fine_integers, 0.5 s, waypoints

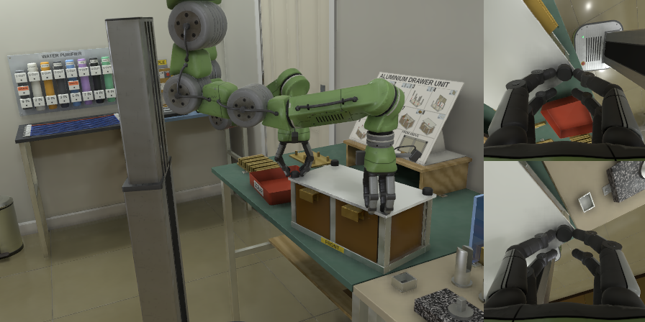R 474 -377 178, 0 0 -100, -14 -99 0, 24, tips 18 -20 147, 18 20 147, -18 20 147, -18 -20 147. L 325 -84 178, 0 0 -100, -99 14 0, 25, tips 19 20 146, 18 -21 146, -18 -20 146, -18 20 147. Base. Camera 131 -1343 621, 3 95 -30, 100 -5 -6
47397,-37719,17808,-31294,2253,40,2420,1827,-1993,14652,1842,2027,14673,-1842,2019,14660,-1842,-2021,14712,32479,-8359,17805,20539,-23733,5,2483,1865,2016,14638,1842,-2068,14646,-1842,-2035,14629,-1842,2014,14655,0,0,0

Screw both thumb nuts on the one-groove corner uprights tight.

48430,-36272,17789,-26259,17218,13,431,1826,74,13725,1842,-1003,13257,-1842,-971,13308,-1842,991,13267,33912,-9343,17692,6307,-30755,16,507,1871,-25,13814,1842,869,13290,-1842,777,13386,-1842,-897,13360,21,6,3
